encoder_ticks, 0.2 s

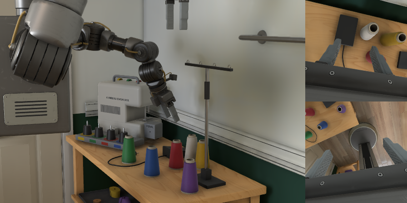R joints 158 -11 -134 83 -28 72 -161, 456 27 540, 0 0 -100, 0 -100 0, 110. L joints 98 60 -111 102 -60 -22 -41, 586 460 182, 45 13 -88, 18 -98 -5, 63. Torso joints 791. Base. Camera 39 -1218 544, 26 95 -17, 96 -27 0
3843,1925,519,2994,1725,2862,214,110,3167,2726,788,3206,1362,1800,1577,63,791,0,0,2048

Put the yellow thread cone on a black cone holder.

3846,1924,515,2991,1733,2869,218,110,3166,2694,792,3175,1426,1857,1460,63,787,0,0,2048
